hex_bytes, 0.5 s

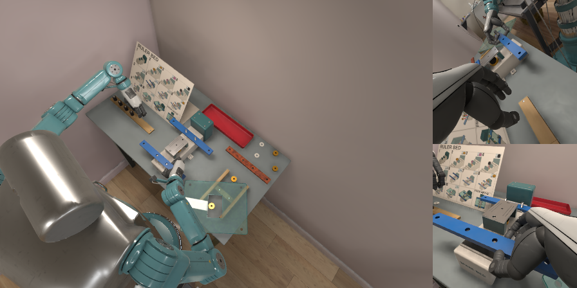R -141 1029 386, -49 79 37, 58 -3 82, 16, tips 19 25 108, 17 66 109, 6 45 63. L -311 984 644, 0 100 0, -75 0 66, 34, tips 15 -22 124, 24 -72 125, 6 -72 125. Base. Camera 1120, 6 90 44, 100 -7 0

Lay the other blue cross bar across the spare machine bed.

7A27FE87F800800800FE2800800800800800800800800800800800800800800800A2C800800800800800800800800800800800800
